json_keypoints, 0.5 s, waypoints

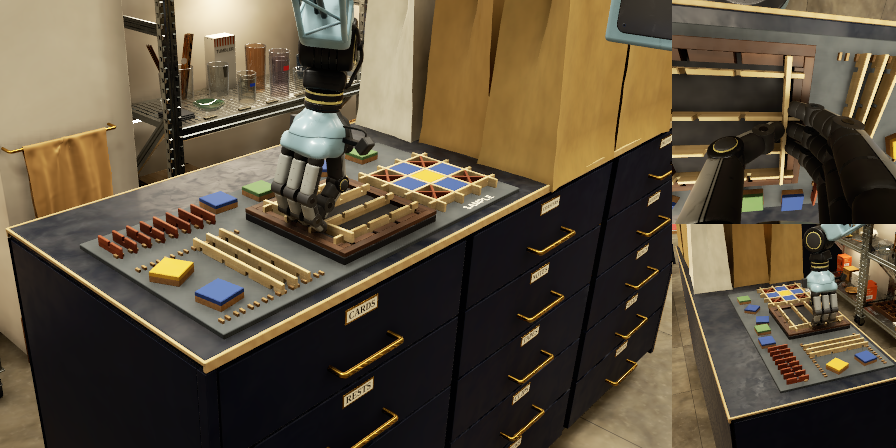R 642 138 56, 1 10 -99, 6 99 10, 0, tips 0 -11 174, 30 12 178, 0 12 177, -30 12 178. Base. Camera -117 997 574, 58 -70 -42, -76 -65 2
{"arm": {"points": [640.8, 126.5, 175.1, 641.4, 128.4, 54.7, 642.6, 148.5, 56.7], "thumb": [0.0, -11.2, 174.0], "index": [30.3, 12.0, 177.6], "middle": [0.0, 12.4, 176.9], "ring": [-30.3, 12.2, 177.8]}, "base": [0.0, 0.0, 0.000]}

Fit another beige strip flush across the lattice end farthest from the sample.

{"arm": {"points": [640.6, 126.6, 171.1, 641.2, 128.4, 50.7, 642.7, 148.6, 52.7], "thumb": [0.0, -6.3, 172.1], "index": [30.3, 8.3, 176.4], "middle": [0.0, 9.3, 175.9], "ring": [-30.3, 8.5, 176.1]}, "base": [-0.1, 0.0, 0.000]}
